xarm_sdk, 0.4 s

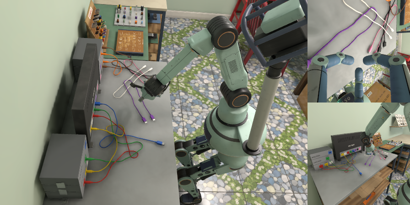R 381 -84 102, 6 -60 -80, -68 -61 40, 22, tips 0 -20 133, 16 9 133, -16 10 132. Base. Camera 481 931 1123, -9 -68 -73, -100 4 9
arm.set_servo_cartesian([381.4, -83.9, 102.4, 153.4, -26.6, -35.7])
arm.set_gripper_position(132)
arm.move_thumb(0.0, -19.5, 132.7)
arm.move_index(16.1, 9.3, 132.8)
arm.move_middle(-16.3, 9.9, 132.4)
base.move(0.0, 0.0, 0.0)

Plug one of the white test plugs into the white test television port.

arm.set_servo_cartesian([375.1, -158.6, 99.2, 153.7, -27.7, -52.4])
arm.set_gripper_position(135)
arm.move_thumb(0.0, -19.2, 132.9)
arm.move_index(16.2, 9.3, 132.7)
arm.move_middle(-16.4, 9.8, 132.7)
